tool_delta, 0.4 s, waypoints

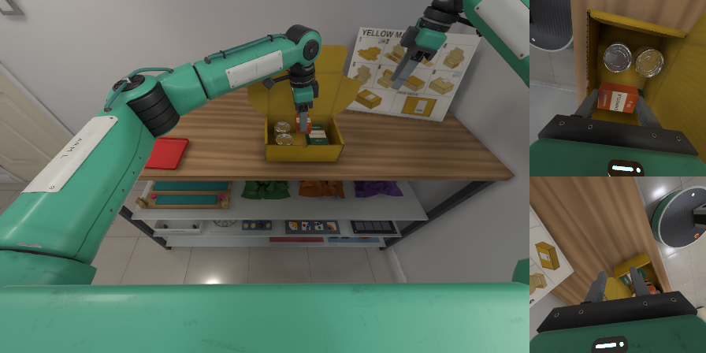R 368 257 538, -14 99 0, -33 -5 -94, 44. L 117 371 517, 15 99 0, -1 0 100, 68. Base. Head 0 52. Camera 1357, 0 79 61, 100 0 0

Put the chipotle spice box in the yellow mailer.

R499500500500500501500 L500502567499500501490 B500500500 E500500
